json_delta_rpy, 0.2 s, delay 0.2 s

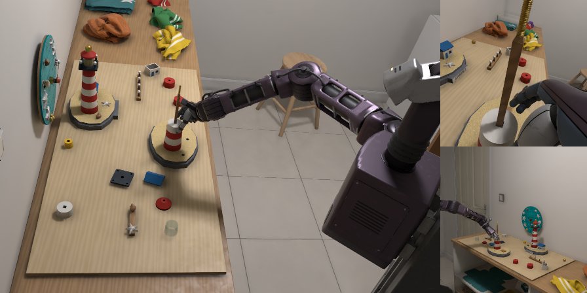R 679 -162 136, 39 25 -88, 55 -84 0, 62, tips 12 2 105, 20 77 105, 5 77 106, -8 34 55, -18 33 50. Base. Camera 44 798 1032, 34 -69 -64, -81 -56 17

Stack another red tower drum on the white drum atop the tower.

{"arm": {"position": {"x": -18.8, "y": -25.1, "z": -6.4}, "rotation": {"roll": 0.5, "pitch": -0.2, "yaw": 7.9}, "grip": 0.74, "thumb": {"thumb_x": 0.2, "thumb_y": -1.1, "thumb_z": 0.0}, "index": {"index_x": 0.0, "index_y": -1.6, "index_z": 0.1}, "middle": {"middle_x": 0.0, "middle_y": -0.1, "middle_z": 0.0}, "ring": {"ring_x": -1.0, "ring_y": 0.1, "ring_z": 0.0}, "little": {"little_x": -0.2, "little_y": 1.0, "little_z": 0.4}}}
